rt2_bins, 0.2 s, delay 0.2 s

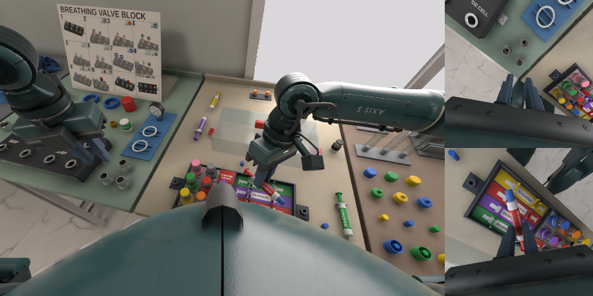R 305 -93 931, -24 12 -96, -56 79 24, 15. L 326 270 998, 0 0 -100, 24 -97 0, 22. Base. Head 0 52. Camera 104 0 1312, 62 0 -79, 0 -100 0

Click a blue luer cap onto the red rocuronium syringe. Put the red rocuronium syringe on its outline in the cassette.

0 119 131 122 124 110 173 255 128 128 128 128 128 128 205 128 128 128 128 128
